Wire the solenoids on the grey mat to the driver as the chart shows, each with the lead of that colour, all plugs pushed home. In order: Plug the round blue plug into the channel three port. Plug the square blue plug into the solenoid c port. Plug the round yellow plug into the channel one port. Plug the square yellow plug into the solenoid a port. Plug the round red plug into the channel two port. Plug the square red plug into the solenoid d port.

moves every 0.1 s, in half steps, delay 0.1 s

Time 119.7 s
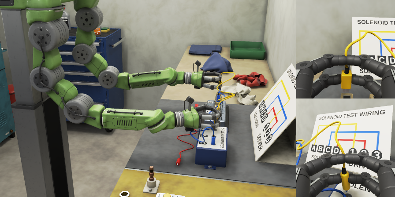C521 R568634549598500518518502402000t518495629i518505629m482510627r482488628e431627554 L588627634597502477477500403000t519505629i518496629m482487629r482516630e449627654

R497512495
R488512509
R481506523
R474500531
R470500532
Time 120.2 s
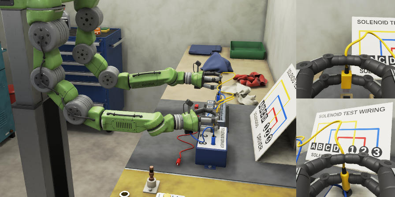C521 R565637551598500518518502402000t518495629i518505629m482510627r482488628e428628556 L588627634597502477477500403000t519505629i518496629m482487629r482516630e449627654

R470498532
R474498531
R477498526
R490498509
R506498490
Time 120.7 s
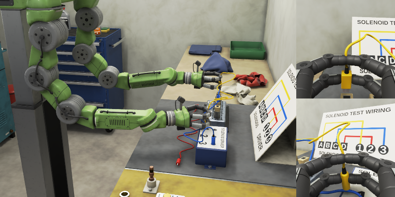C521 R559637558598500518518502402000t518495629i518505629m482510627r482488628e421629558 L588627634597502477477500403000t519505629i518496629m482487629r482516630e449627654

R516500480
R519498475
R517498476
R517498476
R517496478
